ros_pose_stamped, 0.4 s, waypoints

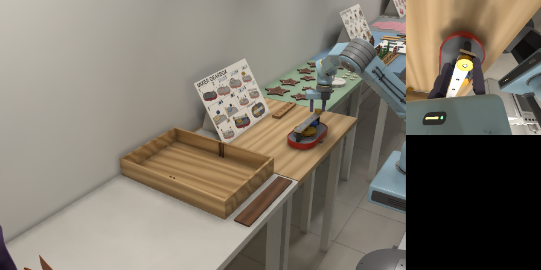R 498 -69 956, 1 0 -100, -82 -57 0, 40. Base. Camera -121 1568 1702, 56 -70 -46, -79 -61 -4
pose: {position: {x: 0.4980, y: -0.0686, z: 0.9560}, orientation: {x: -0.886, y: 0.463, z: -0.002, w: 0.001}}
gripper: {position: 0.0402}
base: {forward: 0.0000, left: 0.0000, turn_left: 0.000}

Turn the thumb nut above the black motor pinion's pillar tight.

pose: {position: {x: 0.5022, y: -0.0733, z: 0.9565}, orientation: {x: -0.966, y: 0.258, z: -0.002, w: 0.001}}
base: {forward: 0.0000, left: 0.0002, turn_left: 0.000}
